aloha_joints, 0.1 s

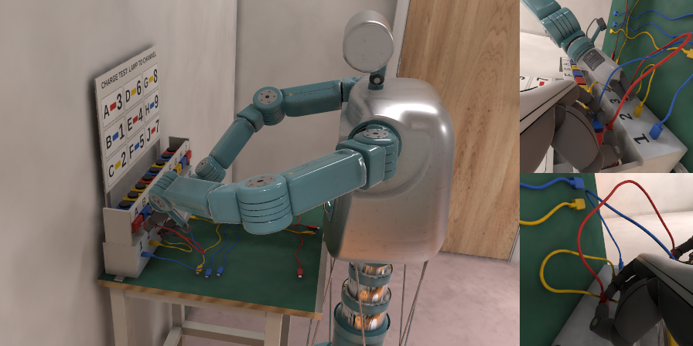R joints 88 -3 -124 61 37 -9 14, 595 110 52, 65 6 -76, -7 100 2, 4, tips 19 34 107, 18 59 108, 7 46 63. L joints 91 53 -101 89 116 -31 -87, 588 219 147, 56 -3 -82, 5 100 0, 4, tips 18 -34 107, 19 -59 108, 6 -45 62. Torso joints 318. Base. Camera 155 1277 847, 13 -89 -43, -98 -17 5
[1.587, 0.928, -1.758, 1.555, 2.017, -0.534, -1.517, 0.04, 0.018, -0.034, 0.107, 0.019, -0.059, 0.108, 0.006, -0.045, 0.062, 1.538, -0.048, -2.159, 1.057, 0.645, -0.149, 0.245, 0.04, 0.019, 0.034, 0.107, 0.018, 0.059, 0.108, 0.007, 0.046, 0.063, 0.318, 0.000, 0.000, 0.000]

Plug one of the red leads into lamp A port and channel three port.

[1.574, 0.921, -1.742, 1.535, 2.035, -0.537, -1.539, 0.00, 0.019, -0.041, 0.103, 0.020, -0.051, 0.104, 0.006, -0.045, 0.062, 1.540, -0.051, -2.167, 1.046, 0.652, -0.142, 0.245, 0.00, 0.020, 0.052, 0.096, 0.022, 0.043, 0.098, 0.007, 0.045, 0.063, 0.318, 0.000, 0.000, 0.000]
